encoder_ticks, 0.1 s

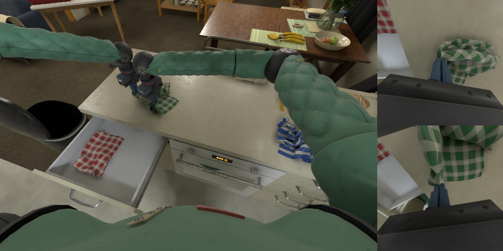R joints 77 13 -92 98 -103 87 -149, 671 173 1017, 0 0 -100, 82 -57 0, 2. L joints 101 49 -122 106 90 -66 -69, 745 282 1017, 0 1 -100, 82 -57 0, 2. Torso joints 830. Base. Head 0 55. Camera 132 3 1581, 57 0 -82, 0 -100 0
2928,2191,1001,3164,872,3036,352,2,3202,2602,656,3255,3076,1303,1257,2,830,0,0,2048,2047,2673

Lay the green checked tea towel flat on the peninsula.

2914,2179,989,3166,856,3027,369,4,3190,2619,647,3270,3054,1315,1263,3,831,0,0,2048,2047,2673
